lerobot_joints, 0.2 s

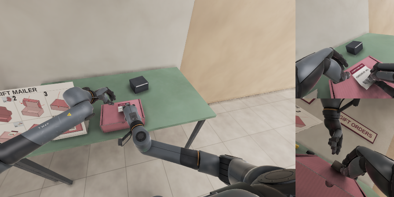R joints 16 29 -57 100 -64 -50 101, 568 3 110, 76 17 -62, 63 4 78, 0, tips 17 41 123, 24 54 124, 6 53 124, -14 43 56. L joints 43 55 -54 110 39 -44 65, 628 68 144, 8 -40 -91, -97 18 -16, 14, tips 17 -31 123, 25 -62 124, 6 -62 125, -13 -40 67. Torso joints 636. Base. Camera 131 -20 614, 70 -17 -70, -24 -97 0
{"right_j1.pos": 15.9, "right_j2.pos": 29.3, "right_j3.pos": -57.1, "right_j4.pos": 100.3, "right_j5.pos": -64.1, "right_j6.pos": -49.9, "right_j7.pos": 101.2, "right_grip.pos": 0, "right_thumb_x.pos": 17.0, "right_thumb_y.pos": 40.6, "right_thumb_z.pos": 122.5, "right_index_x.pos": 24.1, "right_index_y.pos": 53.6, "right_index_z.pos": 123.8, "right_middle_x.pos": 5.6, "right_middle_y.pos": 52.7, "right_middle_z.pos": 124.3, "right_ring_x.pos": -13.6, "right_ring_y.pos": 42.9, "right_ring_z.pos": 56.0, "left_j1.pos": 42.5, "left_j2.pos": 54.7, "left_j3.pos": -54.0, "left_j4.pos": 109.7, "left_j5.pos": 38.8, "left_j6.pos": -44.1, "left_j7.pos": 64.6, "left_grip.pos": 15, "left_thumb_x.pos": 17.2, "left_thumb_y.pos": -31.2, "left_thumb_z.pos": 123.0, "left_index_x.pos": 24.9, "left_index_y.pos": -62.2, "left_index_z.pos": 124.4, "left_middle_x.pos": 5.6, "left_middle_y.pos": -61.9, "left_middle_z.pos": 124.5, "left_ring_x.pos": -13.1, "left_ring_y.pos": -39.9, "left_ring_z.pos": 67.0, "t1.pos": 636.1, "forward.pos": 0.0, "left.pos": 0.0, "turn_left.pos": 0.0}

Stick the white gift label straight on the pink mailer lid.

{"right_j1.pos": 15.5, "right_j2.pos": 29.6, "right_j3.pos": -57.5, "right_j4.pos": 99.4, "right_j5.pos": -66.5, "right_j6.pos": -49.4, "right_j7.pos": 103.4, "right_grip.pos": 0, "right_thumb_x.pos": 17.9, "right_thumb_y.pos": 49.5, "right_thumb_z.pos": 119.6, "right_index_x.pos": 24.1, "right_index_y.pos": 48.2, "right_index_z.pos": 122.0, "right_middle_x.pos": 5.6, "right_middle_y.pos": 48.1, "right_middle_z.pos": 121.5, "right_ring_x.pos": -13.4, "right_ring_y.pos": 42.5, "right_ring_z.pos": 56.4, "left_j1.pos": 42.4, "left_j2.pos": 54.7, "left_j3.pos": -53.9, "left_j4.pos": 109.6, "left_j5.pos": 38.7, "left_j6.pos": -43.9, "left_j7.pos": 64.7, "left_grip.pos": 15, "left_thumb_x.pos": 17.3, "left_thumb_y.pos": -31.1, "left_thumb_z.pos": 123.0, "left_index_x.pos": 24.7, "left_index_y.pos": -62.4, "left_index_z.pos": 124.4, "left_middle_x.pos": 5.6, "left_middle_y.pos": -61.9, "left_middle_z.pos": 124.4, "left_ring_x.pos": -13.1, "left_ring_y.pos": -39.9, "left_ring_z.pos": 67.1, "t1.pos": 636.1, "forward.pos": 0.0, "left.pos": 0.0, "turn_left.pos": 0.0}
